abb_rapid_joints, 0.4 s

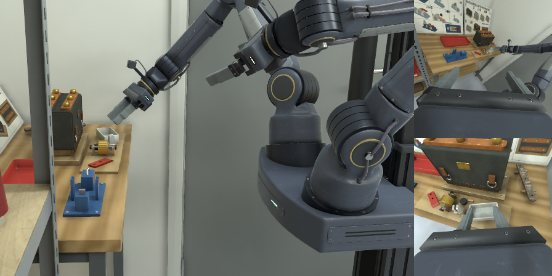R joints 46 29 3 99 68 31 58, 522 -460 77, 74 20 -64, 26 -97 0, 46. L joints -5 -28 -8 125 39 58 125, 318 142 354, 47 -76 -45, -66 -64 40, 110. Torso joints 489. Base. Camera 569 1213 551, -18 -93 -30, -98 18 3
T_ROB_R: MoveAbsJ [46.5,29.0,3.4,98.9,67.6,30.5,57.9], vmax, fine, tool0;
T_ROB_R: g_MoveTo 45.6;
T_ROB_L: MoveAbsJ [-4.8,-27.7,-8.2,124.9,38.9,57.8,124.7], vmax, fine, tool0;
T_ROB_L: g_MoveTo 110.0;
Set_torso [489.3];
Set_base [0.0,0.0,0.0];

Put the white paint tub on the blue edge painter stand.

T_ROB_R: MoveAbsJ [46.9,30.6,3.7,98.2,68.8,29.6,56.4], vmax, fine, tool0;
Set_base [0.1,0.0,0.0];
